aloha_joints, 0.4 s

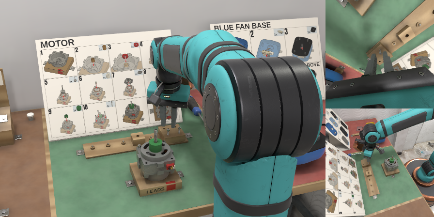R joints 18 1 108 -3 64 24, 645 -207 76, 10 -9 -99, 66 75 0, 18. Camera -180 280 655, 76 -43 -49, -48 -88 2
[0.322, 0.017, 1.882, -0.058, 1.113, 0.417, 0.16]

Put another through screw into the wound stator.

[0.320, 0.028, 1.907, -0.060, 1.077, 0.421, 0.16]
